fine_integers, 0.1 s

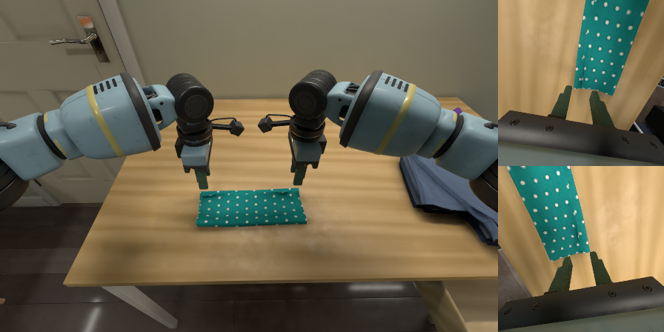R 565 -117 863, -5 0 -100, 100 1 -5, 33. L 556 108 861, -5 1 -100, -100 -2 5, 33. Base. Head 0 47. Camera 204 0 1281, 68 0 -73, 0 -100 0
56550,-11685,86333,-21884,-22025,616,3294,55595,10820,86095,22135,-21806,-677,3319,0,0,0,-1,8205

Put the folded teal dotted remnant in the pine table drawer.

56301,-11792,86181,-22992,-20836,586,3294,55397,10877,85944,23229,-20604,-649,3319,1,0,0,-7,8182
